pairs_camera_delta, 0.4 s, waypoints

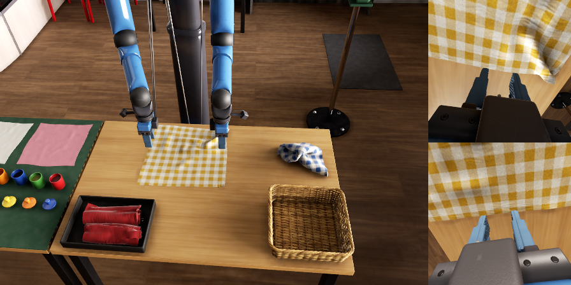R -265 -9 1534, 3 71 70, -5 70 -71, 40. L 33 -3 1514, 3 69 72, 3 -72 69, 38. Base. Camera 1156, -3 -70 -72

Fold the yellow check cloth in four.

R: position x=+0 y=+4 z=-4 rotation rx=+0.0 ry=-0.1 rz=+0.0 | L: position x=+0 y=+3 z=-3 rotation rx=+0.1 ry=+1.2 rz=+1.2 | base forward=+0 left=+0 turn_left=+0.0
